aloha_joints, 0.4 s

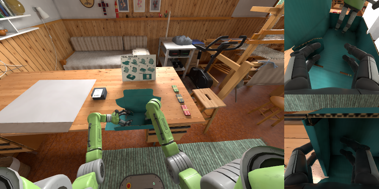R joints -14 -15 57 69 32 -118 -38, 527 -116 880, 27 -6 -96, 0 100 -7, 44, tips 19 -31 147, 18 29 146, -18 31 146, -18 -31 146. L joints 13 -4 32 66 101 -111 41, 530 71 894, 22 -88 -42, -97 -25 1, 61, tips 18 40 147, 18 -37 146, -18 -40 147, -18 40 147. Torso joints 721. Base. Head -4 45. Camera 109 -6 1576, 71 -5 -71, -7 -100 0
[0.234, -0.065, 0.554, 1.155, 1.765, -1.940, 0.711, 0.48, 0.018, 0.040, 0.147, 0.018, -0.037, 0.146, -0.018, -0.040, 0.147, -0.018, 0.040, 0.147, -0.252, -0.269, 0.993, 1.202, 0.564, -2.059, -0.666, 0.35, 0.019, -0.031, 0.147, 0.018, 0.029, 0.146, -0.018, 0.031, 0.146, -0.018, -0.031, 0.146, 0.721, 0.000, 0.000, 0.000, -0.069, 0.785]

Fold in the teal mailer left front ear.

[0.411, 0.126, 0.574, 0.860, 2.095, -2.512, 0.800, 0.41, 0.018, 0.033, 0.147, 0.018, -0.030, 0.146, -0.018, -0.033, 0.147, -0.018, 0.033, 0.147, -0.262, -0.265, 0.965, 1.199, 0.525, -2.027, -0.673, 0.50, 0.019, -0.032, 0.146, 0.018, 0.047, 0.150, -0.018, 0.030, 0.146, -0.018, -0.031, 0.146, 0.720, 0.000, 0.000, 0.000, -0.068, 0.784]
